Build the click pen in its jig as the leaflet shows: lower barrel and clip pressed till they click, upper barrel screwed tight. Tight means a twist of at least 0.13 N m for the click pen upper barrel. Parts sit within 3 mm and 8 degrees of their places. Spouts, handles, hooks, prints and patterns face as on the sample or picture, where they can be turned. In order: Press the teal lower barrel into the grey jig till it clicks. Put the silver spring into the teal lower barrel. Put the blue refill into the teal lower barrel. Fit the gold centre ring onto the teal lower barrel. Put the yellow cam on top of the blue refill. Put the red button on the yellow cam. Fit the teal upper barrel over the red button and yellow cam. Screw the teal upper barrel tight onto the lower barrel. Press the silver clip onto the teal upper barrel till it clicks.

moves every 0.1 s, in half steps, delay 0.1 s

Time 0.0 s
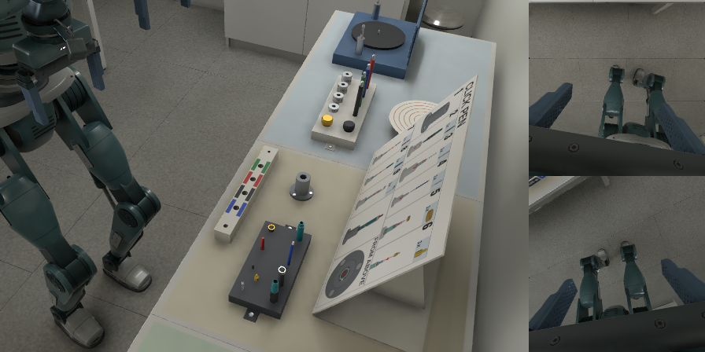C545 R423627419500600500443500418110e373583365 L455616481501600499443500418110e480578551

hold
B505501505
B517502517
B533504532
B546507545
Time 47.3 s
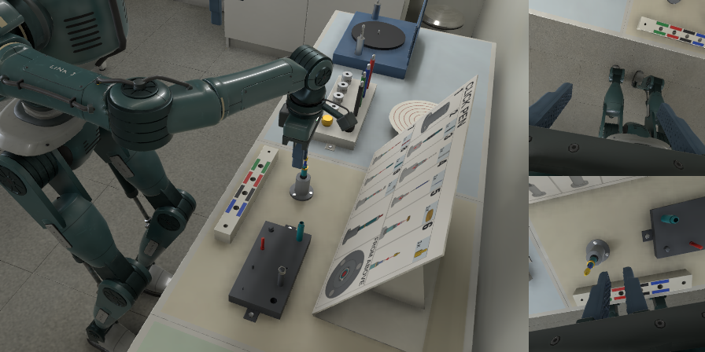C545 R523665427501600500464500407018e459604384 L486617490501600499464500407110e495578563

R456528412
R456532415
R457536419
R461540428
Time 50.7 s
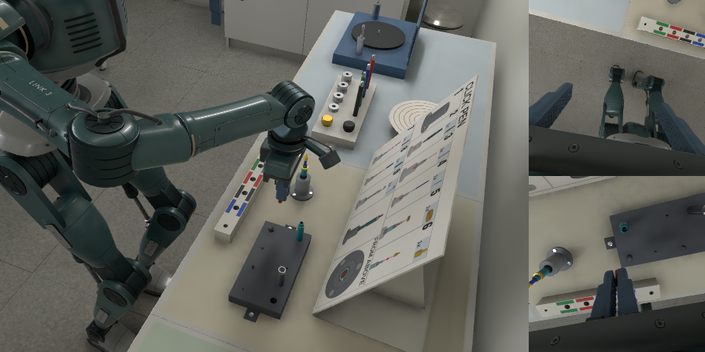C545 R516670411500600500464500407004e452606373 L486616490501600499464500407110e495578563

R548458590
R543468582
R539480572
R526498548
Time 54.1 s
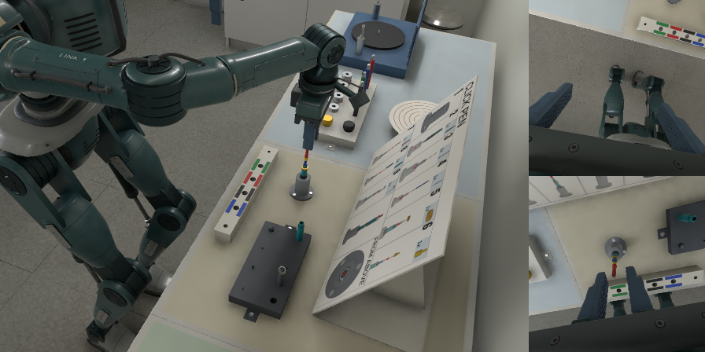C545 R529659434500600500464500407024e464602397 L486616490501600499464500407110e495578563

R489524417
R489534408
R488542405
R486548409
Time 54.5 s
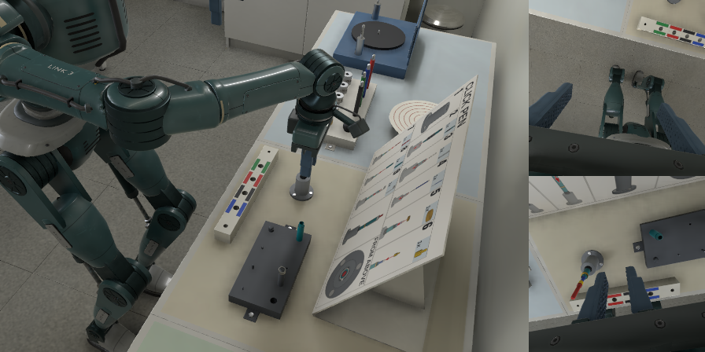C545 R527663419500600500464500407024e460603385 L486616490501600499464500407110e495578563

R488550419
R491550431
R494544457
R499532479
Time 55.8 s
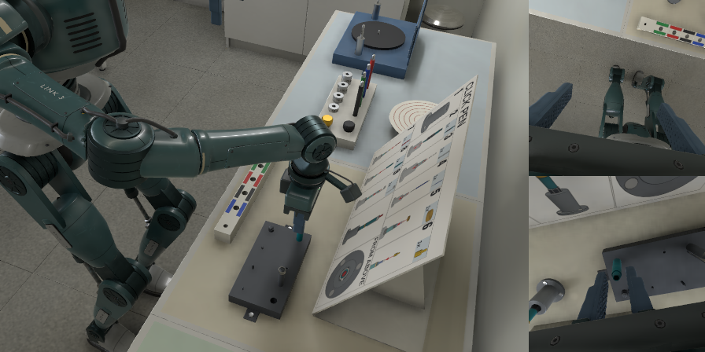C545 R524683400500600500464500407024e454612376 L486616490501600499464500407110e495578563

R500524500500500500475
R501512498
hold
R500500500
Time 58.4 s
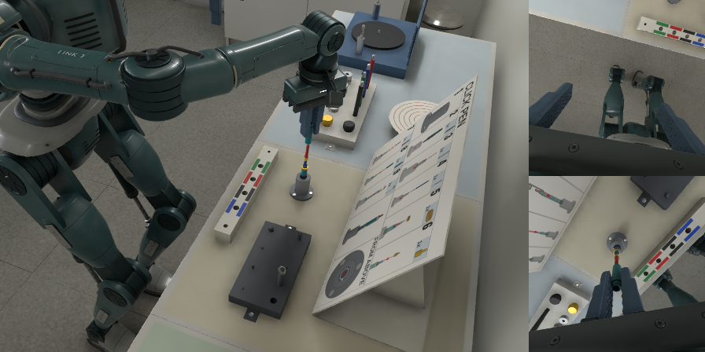C545 R528655437500600500412500453012e465599397 L486616490501600499464500407110e495578563

R502518501
R502526501
R500528500
R500528500
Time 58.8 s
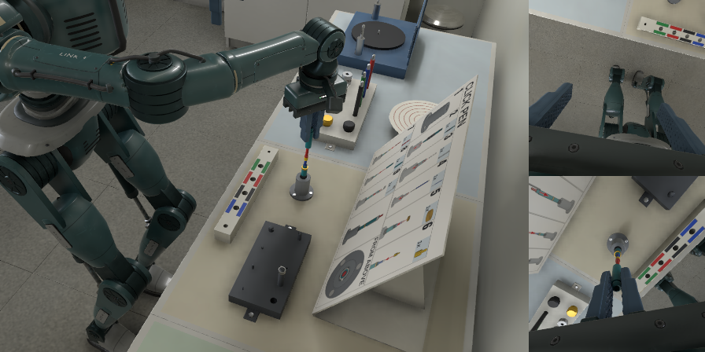C545 R528659437500600500412500453012e465601397 L486616490501600499464500407110e495578563

R500524500500498500500
R500516500500486500500
R500512500500470500500
R500508500500462500500
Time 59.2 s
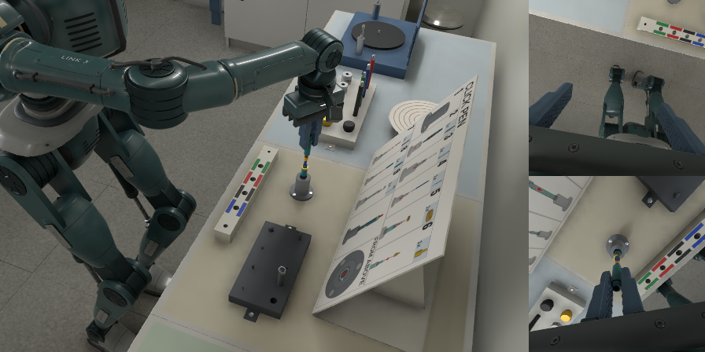C545 R528663437500600500415500447012e465604398 L486616490501600499464500407110e495578563

R500508500498462499500
R500506500499462497500
R500506500501462498500
R500506500500462500500
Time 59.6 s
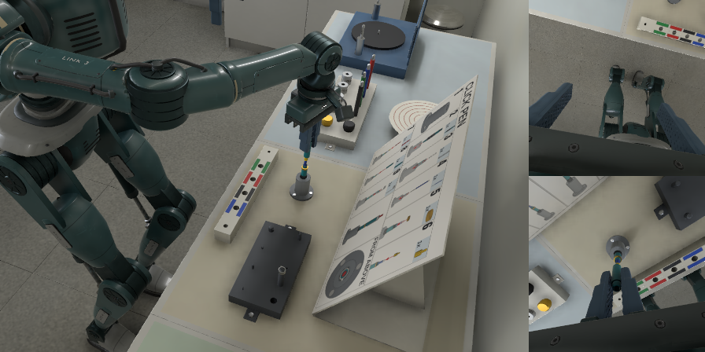C545 R528665437500600500433500425012e465604398 L486616490501600499464500407110e495578563

R500506500500462500500
R500508500500462500500
R500508500500462500500
R500506500500462500500
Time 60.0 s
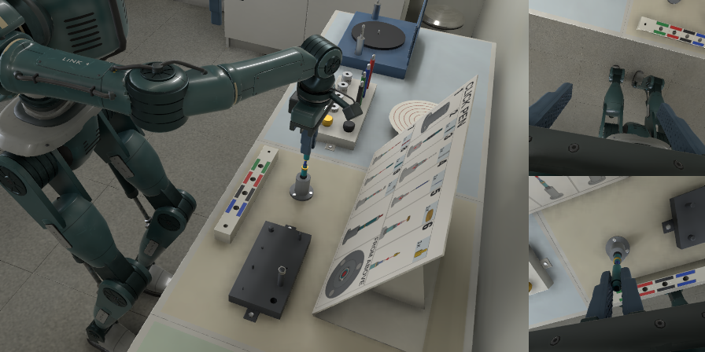C545 R528666437500600500454500411012e465605398 L486616490501600499464500407110e495578563

R500506500500464500500
R500504500500478500500
hold
hold
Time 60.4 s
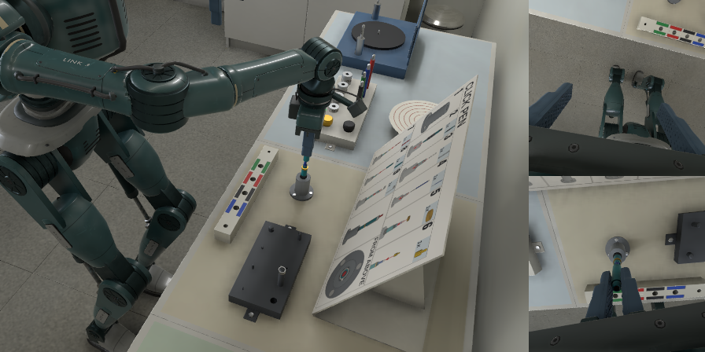C545 R528667437500600500476500403012e465606398 L486616490501600499464500407110e495578563

R500508500500484500500
R500516500501468498500
R500520500500462500500
R500514500500462500500
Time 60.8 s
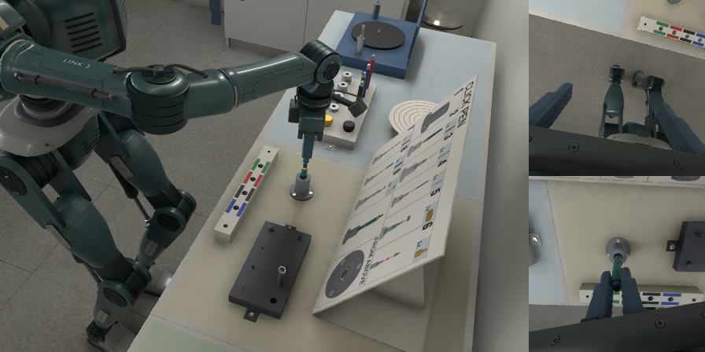C545 R528669437500600500487500401012e465607398 L486616490501600499464500407110e495578563

R500510500500462500500
R500508500499464497510
R500504500499478497508
R500504500500492500500
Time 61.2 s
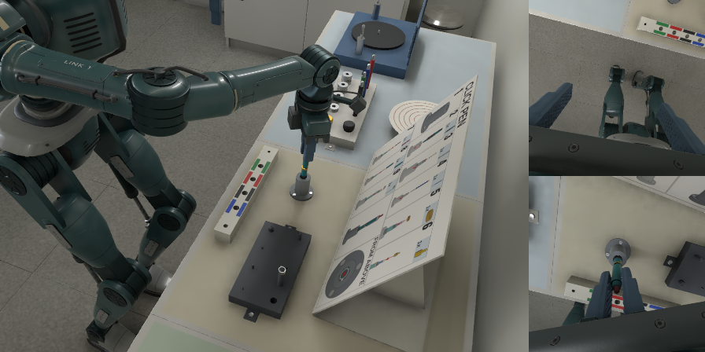C545 R528671437500600500516500401018e465608398 L486616490501600499464500407110e495578563

hold
hold
hold
R500500500500500500480
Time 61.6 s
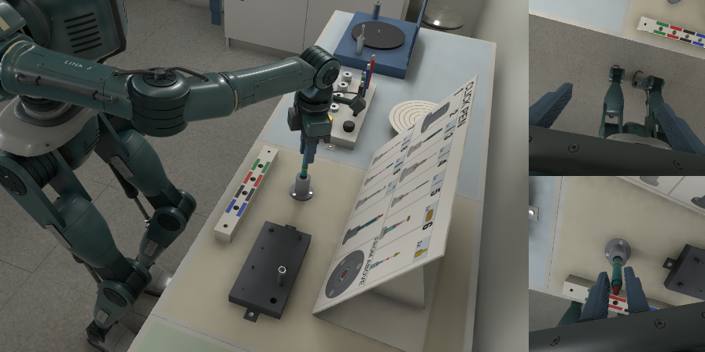C545 R528671437500600500518500402020e465608398 L486616490501600499464500407110e495578563

hold
hold
hold
R500500500500524500500
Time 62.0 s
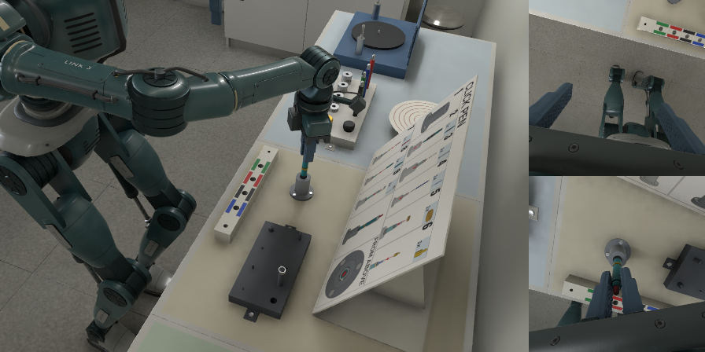C545 R528671437500600500518500402012e465608398 L486616490501600499464500407110e495578563

R500500500500566500500
R500500500501598503500
R500500500501610503500
R499500502501612503500
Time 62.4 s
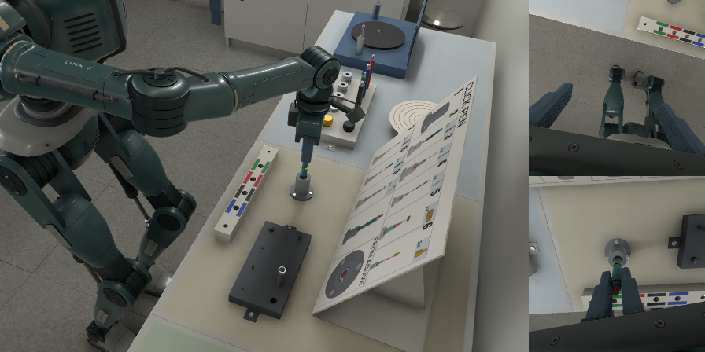C545 R528671437500600500468500405012e465608398 L486616490501600499464500407110e495578563

R499500502502610501500
R499500502502612501500
R499500502502612501500
R499500502502612501500
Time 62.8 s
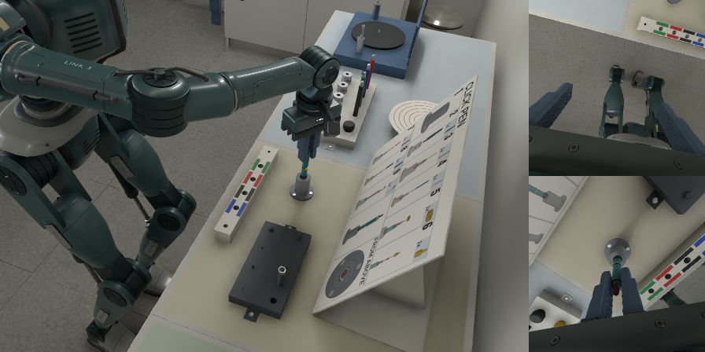C545 R528671437500600499414500448012e465608398 L486616490501600499464500407110e495578563

R499500502502610501500
R501500503504610502500
R501500503502610501500
R502500501502612501500
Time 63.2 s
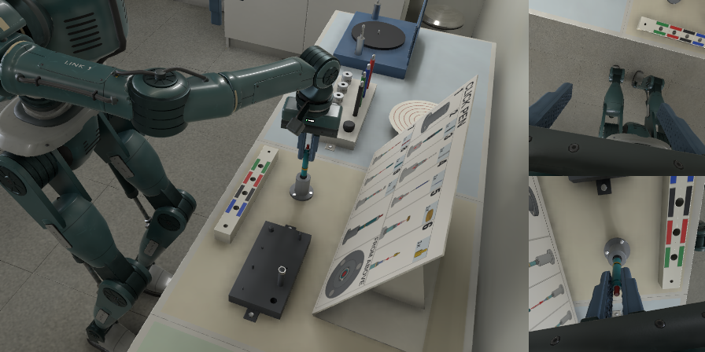C545 R528671437500600500406500535012e465608399 L486616490501600499464500407110e495578563

R500500500502612501500
R500500500502612501500
R500500500502612501500
R500500500502612501500
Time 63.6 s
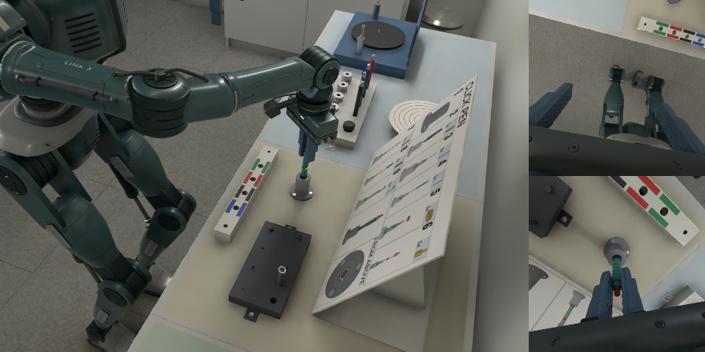C545 R528671437500600500460500592012e465608398 L486616490501600499464500407110e495578563

R500500500501612503500
R501500503501610503500
R501500503502612501500
R499500502502612501500e501494498
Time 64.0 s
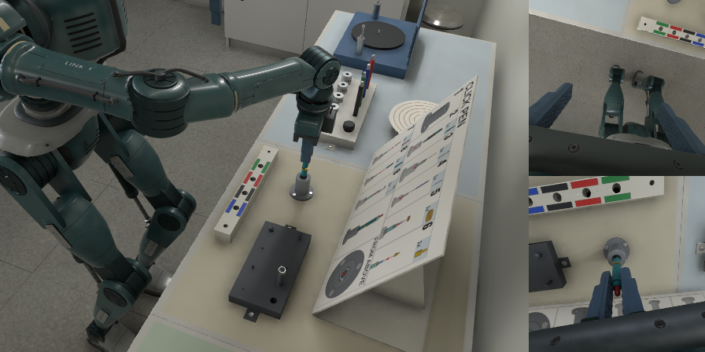C545 R528672437500600499538501592012e465609399 L486616490501600499464500407110e495578563

R499500502502610501500
R501500503502610501500
R501500503502612501500
R502500501502612501500
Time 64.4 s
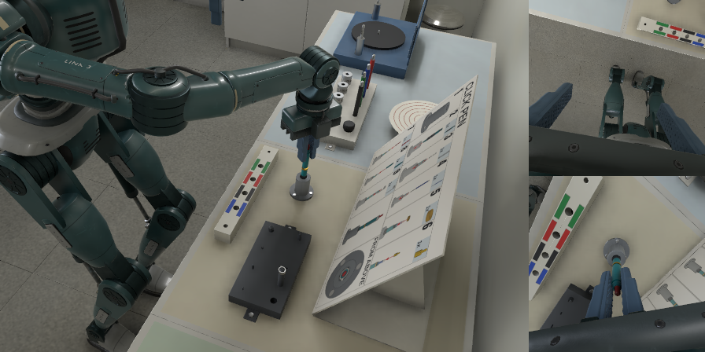C545 R528672437500600499589500546012e465608399 L486616490501600499464500407110e495578563

R502500501502612501500
R500500500502610501500
R500500500502612501500
R502500501502588501500
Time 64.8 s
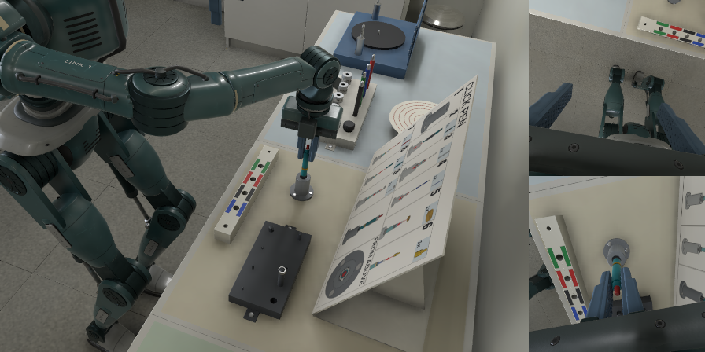C545 R528672437500600499595500468012e465608399 L486616490501600499464500407110e495578563

R501500503502544501500
hold
R500500500501502498500
R500500500
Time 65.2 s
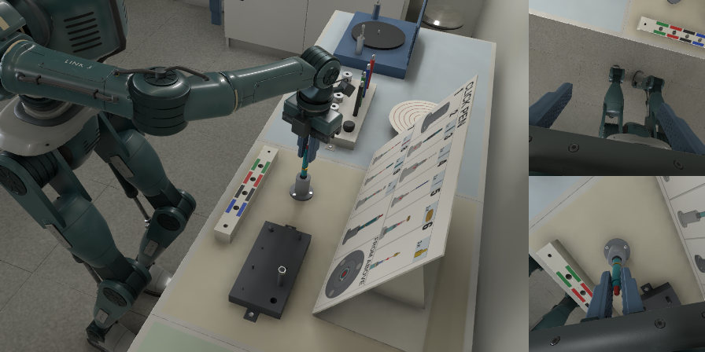C545 R528672437500600499575500434012e465608399 L486616490501600499464500407110e495578563

hold
hold
R500500500502496501510
R500500500500486500508
R500500500501450498500
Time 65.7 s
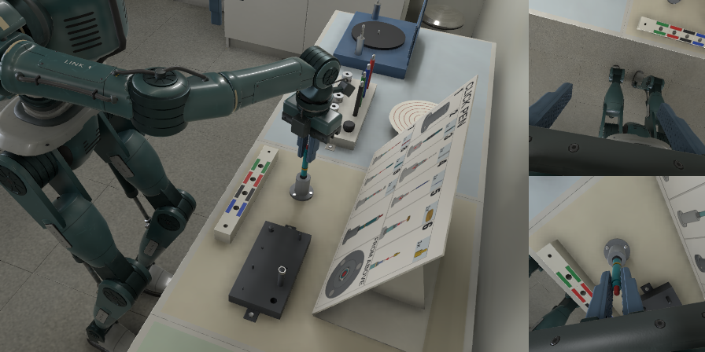C545 R528672437500600500575500434012e465608399 L486616490501600499464500407110e495578563

R500500500501412498500
R500500500501392498500
R500500500501386498500
R500500500499386497500
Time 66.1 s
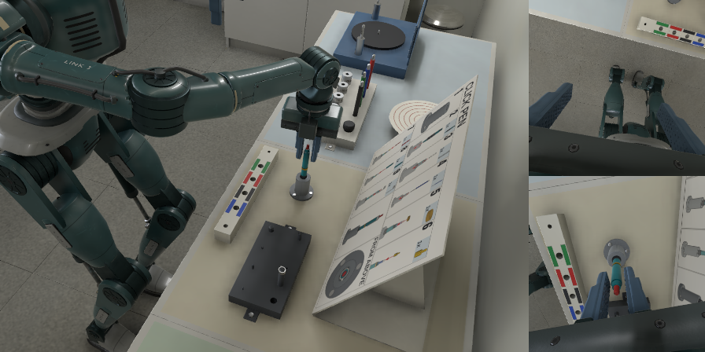C545 R528672437500600500598500482020e465608398 L486616490501600499464500407110e495578563

R500500500499388497500
R500500500498388499500
R500500500498386499500
R500500500501386498500
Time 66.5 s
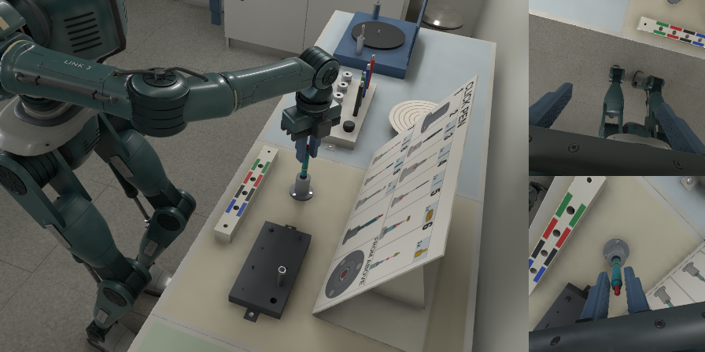C545 R528672437500600500581500559020e465608398 L486616490501600499464500407110e495578563

R500500500501386498500
R500500500501388498500
R500500500499388497500
R500500500499386497500
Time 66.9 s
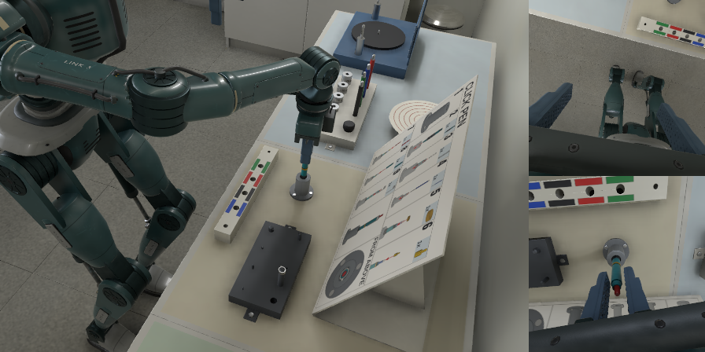C545 R528672437500600500513500599020e465608398 L486616490501600499464500407110e495578563

R500500500499386497500
R500500500500386500500
R500500500500388500500
R500500500501388498500
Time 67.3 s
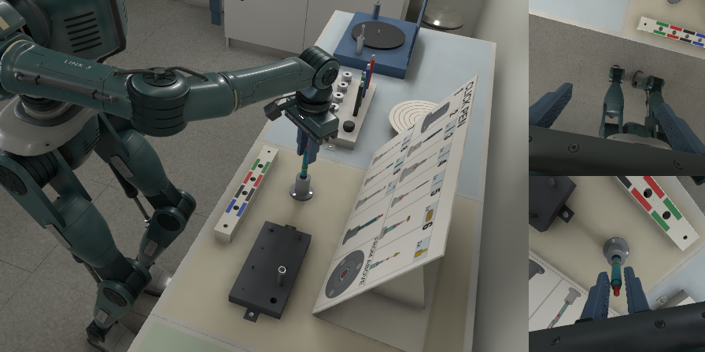C545 R528672437500600500436500577020e465608398 L486616490501600499464500407110e495578563

R500500500499388497500
R500500500499386497500
R502500501499386497500
R500500500501388498500
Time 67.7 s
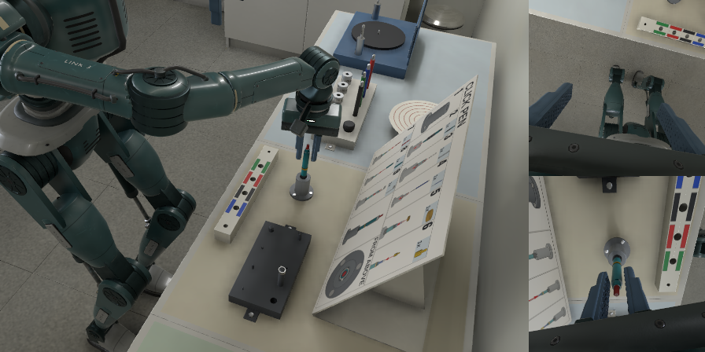C545 R528672437500600500400500507020e465608398 L486616490501600499464500407110e495578563

R500500500500388500500
R500500500498388499500
R500500500499386497500
R500500500501388498500
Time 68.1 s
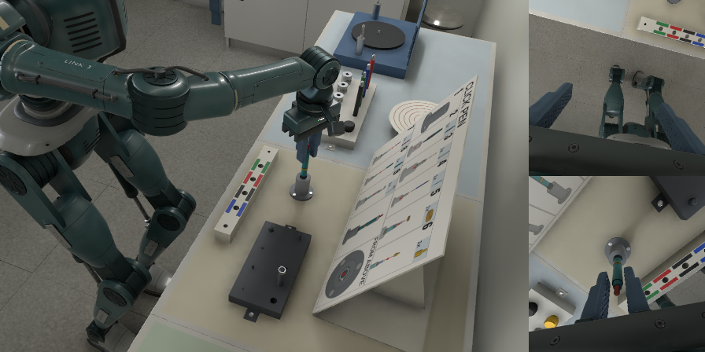C545 R528672437500600500426500432020e465608399 L486616490501600499464500407110e495578563

R500500500500388500500
R500500500498386499500
R500500500499392497500
R500500500501420498500
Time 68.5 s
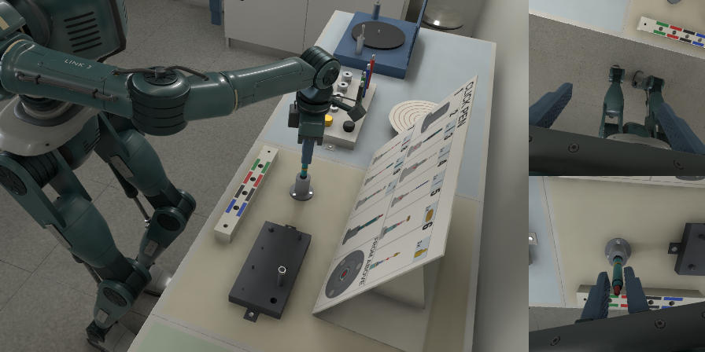C545 R528672437500600500489500401020e465608399 L486616490501600499464500407110e495578563

R500500500500450500480
hold
R500500500500504500500
R500500500500550500500
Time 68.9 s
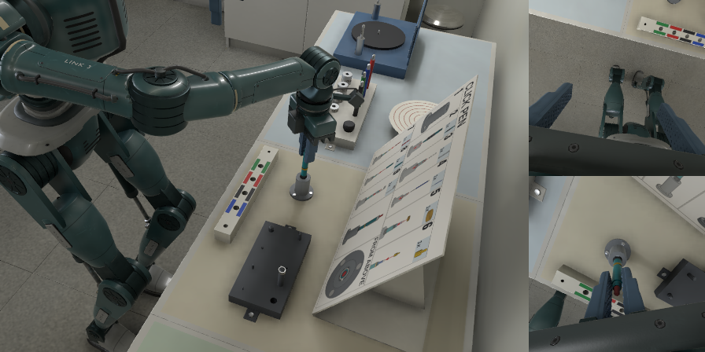C545 R528672437500600500539500408012e465608399 L486616490501600499464500407110e495578563

R500500500500590500500
R500500500501610503500
R500500500501616503500
R500500500501616503500
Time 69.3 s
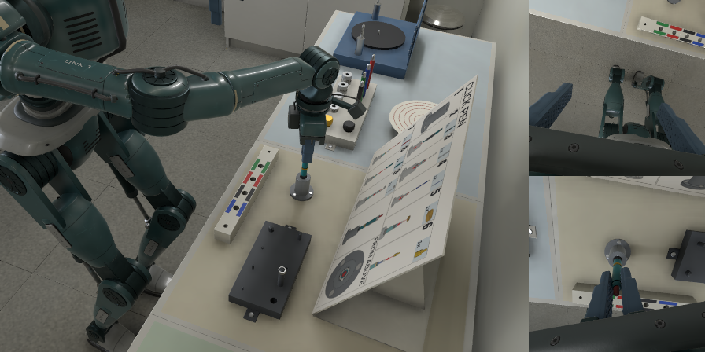C545 R528672437500600500497500400012e465608398 L486616490501600499464500407110e495578563

R499500502501616503500
R499500502502616501500
R499500502502616501500
R499500502502616501500
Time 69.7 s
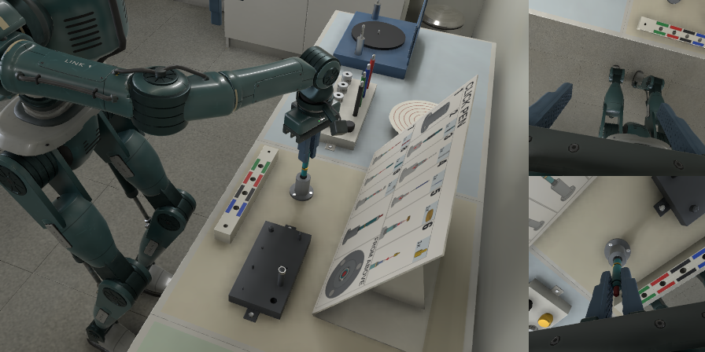C545 R528672437500600499418500443012e465608399 L486616490501600499464500407110e495578563

R499500502502616501500
R501500503502616501500
R501500503502616501500
R501500503502616501500
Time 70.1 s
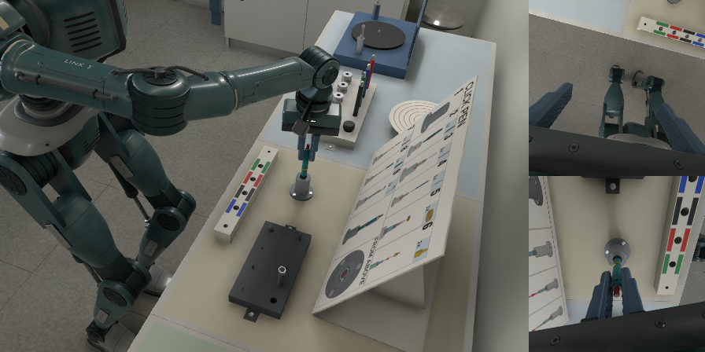C545 R528672437500600499403500523012e465608399 L486616490501600499464500407110e495578563

R502500501502616501500
R502500501502616501500
R500500500502616501500
R500500500502616501500
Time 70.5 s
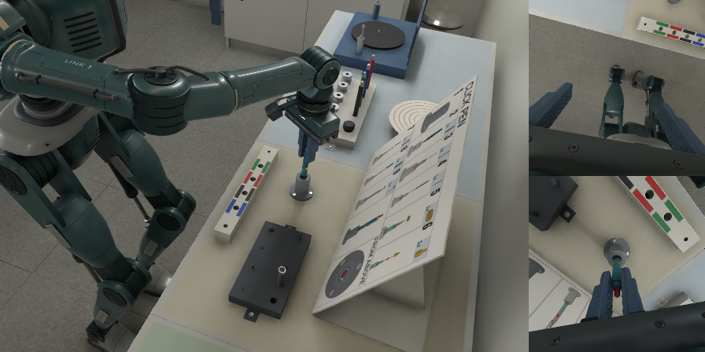C545 R528672437499600499443500582012e465608399 L486616490501600499464500407110e495578563

R500500500502616501500
R502500501502616501500
R502500501502614501500
R502500501502616501500
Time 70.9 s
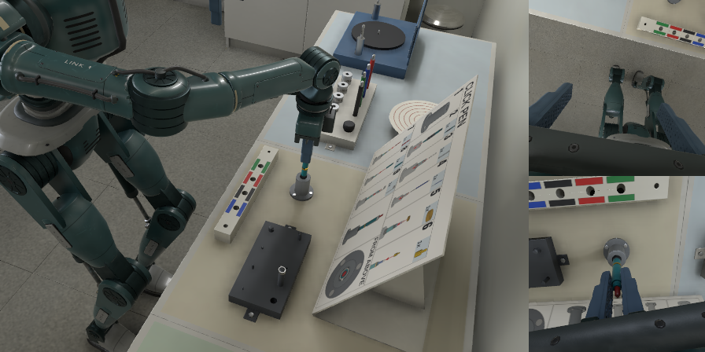C545 R528672437500600500523501597012e465608399 L486616490501600499464500407110e495578563

R501500503502616501500
R499500502502616501500
R500500500502616501500
R502500501502616501500
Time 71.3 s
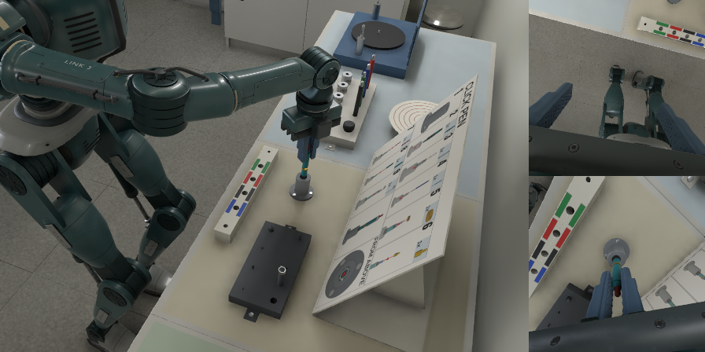C545 R528672437500600499592500539012e465608399 L486616490501600499464500407110e495578563

R502500501502616501500
R501500503502616501500
R500500500502608501500
R500500500502570501500
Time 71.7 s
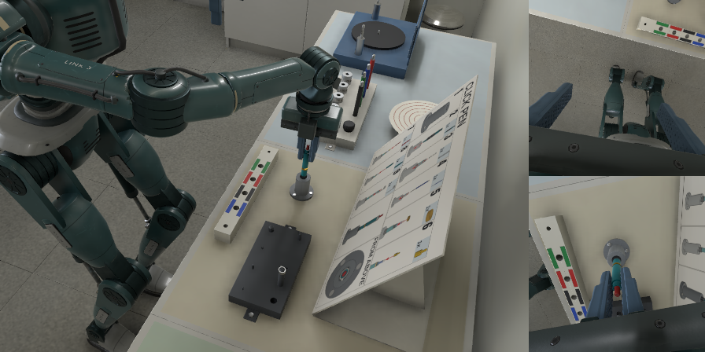C545 R528672437500600500591500459012e465608399 L486616490501600499464500407110e495578563

R500500500502528501500
hold
hold
R499500502500496500510
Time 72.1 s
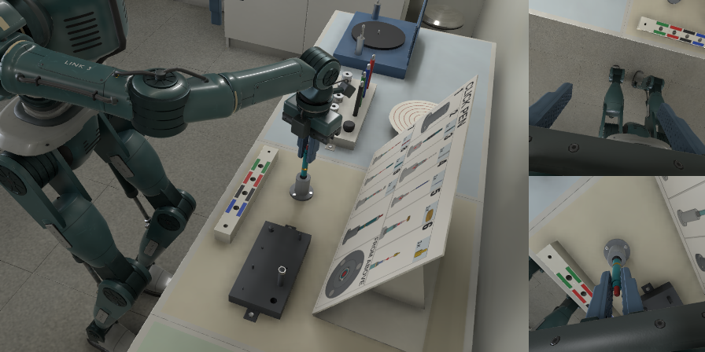C545 R528672437500600500574500433012e465608399 L486616490501600499464500407110e495578563

R499500502500486500508
R500500500501450498500
R501500498501412498500
R501500498501392498500
